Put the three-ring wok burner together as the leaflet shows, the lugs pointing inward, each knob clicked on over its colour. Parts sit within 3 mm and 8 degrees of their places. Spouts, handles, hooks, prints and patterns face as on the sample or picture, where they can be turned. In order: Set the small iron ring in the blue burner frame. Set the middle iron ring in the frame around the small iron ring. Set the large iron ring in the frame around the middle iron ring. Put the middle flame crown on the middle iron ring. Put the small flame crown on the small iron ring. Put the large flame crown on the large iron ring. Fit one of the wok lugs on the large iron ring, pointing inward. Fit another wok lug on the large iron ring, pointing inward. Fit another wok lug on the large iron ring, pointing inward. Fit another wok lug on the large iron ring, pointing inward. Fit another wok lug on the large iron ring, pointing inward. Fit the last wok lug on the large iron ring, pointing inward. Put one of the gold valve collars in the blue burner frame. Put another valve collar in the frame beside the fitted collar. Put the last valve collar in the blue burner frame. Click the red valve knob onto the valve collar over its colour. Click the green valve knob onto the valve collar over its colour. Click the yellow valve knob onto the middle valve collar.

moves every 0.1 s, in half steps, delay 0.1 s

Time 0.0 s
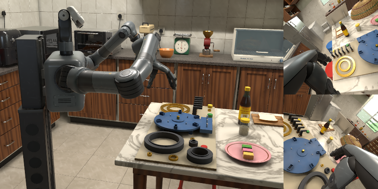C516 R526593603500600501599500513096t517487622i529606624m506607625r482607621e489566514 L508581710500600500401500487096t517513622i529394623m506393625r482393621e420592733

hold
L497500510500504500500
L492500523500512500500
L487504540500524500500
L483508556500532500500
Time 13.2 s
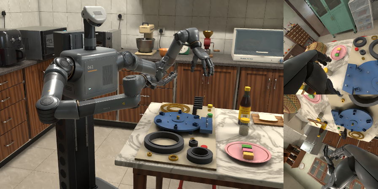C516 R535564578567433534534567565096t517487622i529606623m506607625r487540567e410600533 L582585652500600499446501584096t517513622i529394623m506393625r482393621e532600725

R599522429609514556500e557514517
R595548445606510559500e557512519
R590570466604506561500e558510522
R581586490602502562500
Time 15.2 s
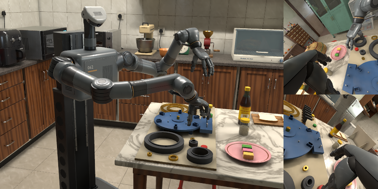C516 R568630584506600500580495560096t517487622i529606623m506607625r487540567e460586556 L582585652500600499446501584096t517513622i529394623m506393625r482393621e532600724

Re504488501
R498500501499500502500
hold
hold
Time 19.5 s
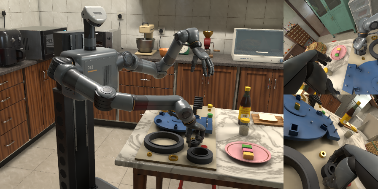C516 R566660583498600500581501558034t517520623i526571624m506571625r487541558e461597562 L582585652500600499446501584096t517513622i529394623m506393625r482393621e532600724

R494452521500498500500e498478483
R491444543500496500500e498474483
R486446569500494500500
R483456589499492502500
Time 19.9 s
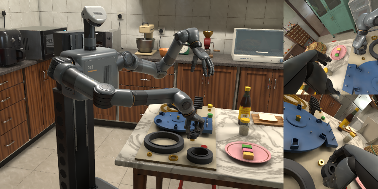C516 R565650589498600500580501560034t516520623i526571624m506571625r487542557e460593559 L582585652500600499446501584096t517513622i529394623m506393625r482393621e532600724

R481468596499492502500
R480476600502492501500
R479480602502490501500
R480480600500490500500e517490521
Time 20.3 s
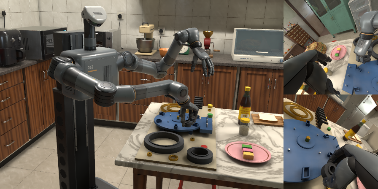C516 R561643611497600500576502565034t516520623i526571624m506571625r487542557e462591560 L582585652500600499446501584096t517513622i529394623m506393625r482393621e532600724

R480480600500492500500e519488524
R480482600500492500500e519494530
R483488589500492500500e518496532
R487496573501494498500e517498529
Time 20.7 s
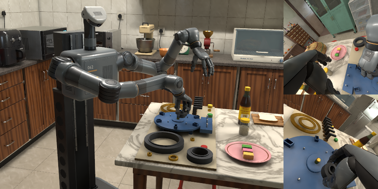C516 R557639632497600500572502569034t516520623i526571624m506571625r487542557e466589566 L582585652500600499446501584096t517513622i529394623m506393625r482393621e532600724

R489508549502496499500
R493514525
R496510507500498500500 L499500498
hold
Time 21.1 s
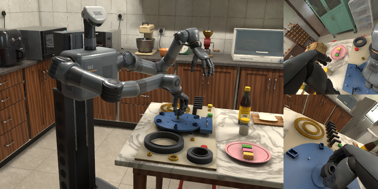C516 R555641641498600500570501571034t516520623i526571624m506571625r487542557e468590570 L582585652500600499446501584096t517513622i529394623m506393625r482393621e532600724

R500500500
hold
R499500502 L499498502
R498506501
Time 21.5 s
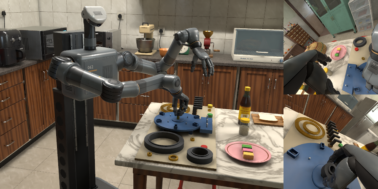C516 R555641641498600500570501572034t516520623i526571624m506571625r487542557e468590570 L582585652500600499446501584096t517513622i529394623m506393625r482393621e532600724

R498512501501500498500 L500500500
R498514501
R500510500
R500506500
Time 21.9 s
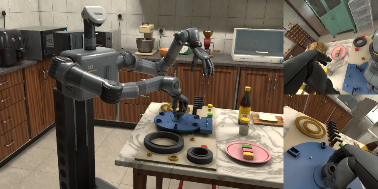C516 R555644642499600500570501572034t516520623i526571624m506571625r487542557e468592570 L582585652500600499446501584096t517513622i529394623m506393625r482393621e532600724

hold
hold
hold
R500506500
R499514502
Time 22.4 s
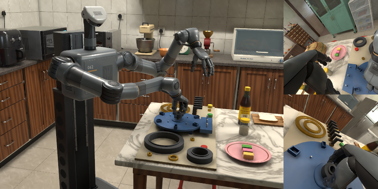C516 R555645642499600500570501572034t516520623i526571624m506571625r487542557e468592571 L582585652500600499446501584096t517513622i529394623m506393625r482393621e532600724

R499518502
R500514500
R500508500t506537487r500501500
hold
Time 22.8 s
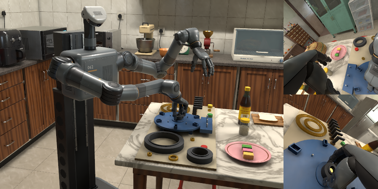C516 R555648642499600500570501572034t516520623i526571624m506571625r487542557e467594571 L582585652500600499446501584096t517513622i529394623m506393625r482393621e532600724

hold
Rt502519496i499490498m500490497
Rt499500500i500499500m500499500r500499500
Rt499499500i500501500m500501500
Rt500499500i500502500m500502500
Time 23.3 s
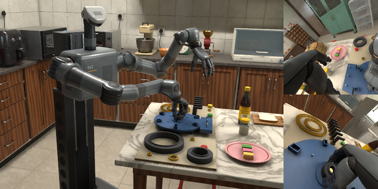C516 R555648642499600500570501572036t517519624i526572625m506571625r486543557e467594571 L582585652500600499446501584096t517513622i529394623m506393625r482393621e532600724

Rt500499500i500502500m500502500
Rt500498500i500503500m500503500
Rt500495500i501506500m500506500r500499504
Rt500497500i500504500m500507500r500498506
Rt501499500i500502500r500499508
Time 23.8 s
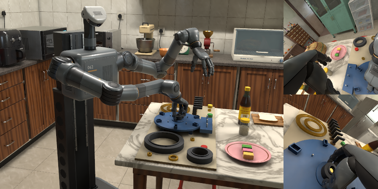C516 R555648642499600500570501572044t516515624i526576625m506575625r487542557e467594571 L582585652500600499446501584096t517513622i529394623m506393625r482393621e532600724

Rt501501500m500504500
R500500500r500500504
Rt500501500m500499500
Rm500497500
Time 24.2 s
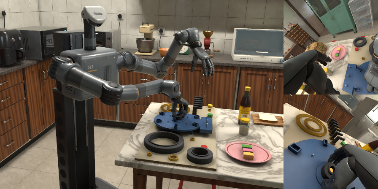C516 R555648642499600500570501572049t517514624i526578625m506581625r487541565e467594571 L582585652500600499446501584096t517513622i529394623m506393625r482393621e532600724

Rr500500501
R500490500
R500476500
R500468500
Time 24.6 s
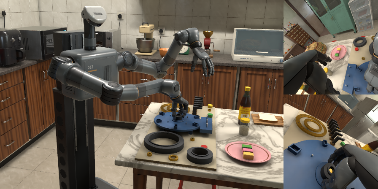C516 R555647642499600500570501572047t517515624i526578625m506578625r487540567e467593571 L582585652500600499446501584096t517513622i529394623m506393625r482393621e532600724

R499466502
R498474501
R498488499
hold
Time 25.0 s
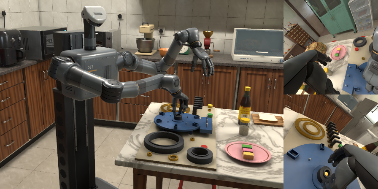C516 R555641642499600500570501572047t517515624i526578625m506578625r487540567e468591570 L582585652500600499446501584096t517513622i529394623m506393625r482393621e532600724

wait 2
Rt500499500i500503500
Rt499487501i502516499m500509500r500500506
Rt499468496i503533492m500524497r500510528
Rt500456487i504542485m500541489r497548547
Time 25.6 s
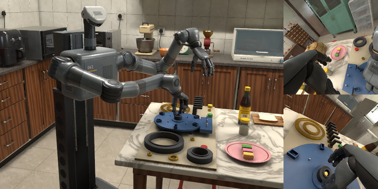C516 R555641642499600500570501572052t517512624i527583625m506580625r487540568e468591570 L582585652500600499446501584096t517513622i529394623m506393625r482393621e532600724

Rt501462483i504535483m500539486r494575535
R500498500t501476486i502521488r493574511
Rm500515491
hold
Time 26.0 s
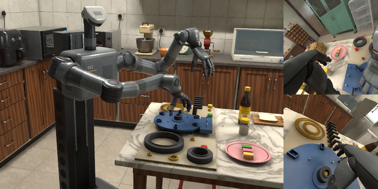C516 R555641642499600500570501572096t518480617i531627608m506623612r482608614e468591570 L582585652500600499446501584096t517513622i529394623m506393625r482393621e532600724

R500500500r499511494
R502500494500502500500t499503502i499495504m500496504r500500502
R503502480500506500500t500508506
R504504460500512500500i499495504m500495504
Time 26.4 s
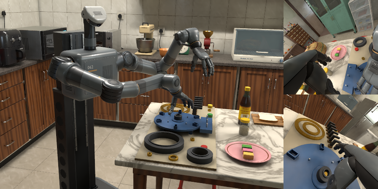C516 R555641642499600500570501571096t517465609i532629607m506630609r480628606e468591570 L582585652500600499446501584096t517513622i529394623m506393625r482393621e532600724

R508506438500518500500i499496504m500495504r500496504e483500469
R511506418500522500500i500496503m500495503e477500461
R512506406500526500500i500500501m500501500r500498502e472500457
R513508398501528498500t499504503i500498501m500499500e472502457
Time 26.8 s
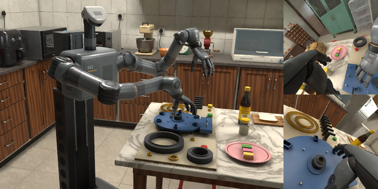C516 R557642629499600500578501562096t517472614i531623613m506623614r480622612e464591564 L582585652500600499446501584096t517513622i529394623m506393625r482393621e532600724

R513508396501528498500t500498499m500499501
R514510398500528500500t500501501i500496502m500498501
R516508401500530500500t500508503i500493503m500496501
R514508398500530500500t500498499i500500501m500499501
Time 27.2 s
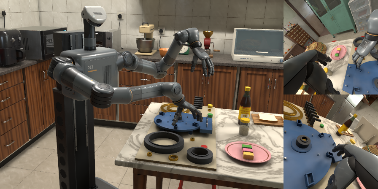C516 R559644607500600501590500544096t517472615i531621614m506622615r481621613e458592556 L582585652500600499446501584096t517513622i529394623m506393625r482393621e532600724

R515508396500528500500t499500500i500501500
R514508398498528499500t500505502i500498501m500499501
R514508398498528499500t500498499i500501500m500501500
R514508398500530500500e490496489
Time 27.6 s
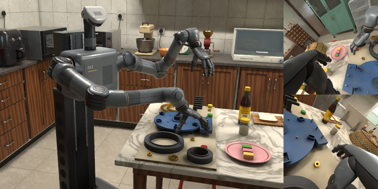C516 R563646585500600500597500523096t516476617i530619615m506620616r481621613e454593551 L582585652500600499446501584096t517513622i529394623m506393625r482393621e532600724

R514508398501530498500m500501500e494492490
R513510404499526498500e497496495
R510514414498524499500e501504502
R509518436500518500500
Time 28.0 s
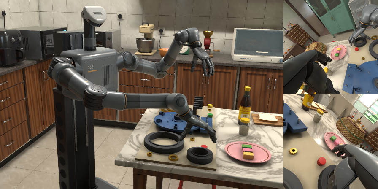C516 R566648563500600500600500502096t517473615i531620615m506621616r481621613e452592550 L582585652500600499446501584096t517513622i529394623m506393625r482393621e532600724

R506522462500510500500
R502518484498506499500
R499510496
R500502500
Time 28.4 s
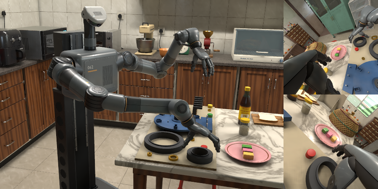C516 R567652553500600500600500492096t517473615i531620615m506621616r481621613e453594551 L582585652500600499446501584096t517513622i529394623m506393625r482393621e532600724

hold
hold
R500508500
R500518500502498501500
R500528500
